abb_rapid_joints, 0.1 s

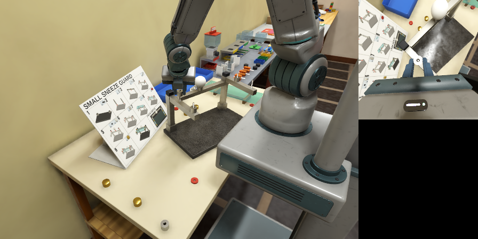R joints -68 25 -49 138 -29 21 107, 424 47 252, 28 -40 -87, -84 -54 -3, 23. Torso joints 607. Base. Camera -33 638 630, 51 -65 -56, -80 -61 -2
MoveAbsJ [-68.2,24.9,-49.5,138.0,-28.9,20.8,107.1], vmax, fine, tool0;
g_MoveTo 22.6;
Set_torso [607.5];
Set_base [0.0,0.0,0.0];

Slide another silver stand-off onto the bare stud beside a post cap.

MoveAbsJ [-66.5,28.7,-47.9,138.3,-27.9,17.0,107.6], vmax, fine, tool0;
g_MoveTo 0.3;
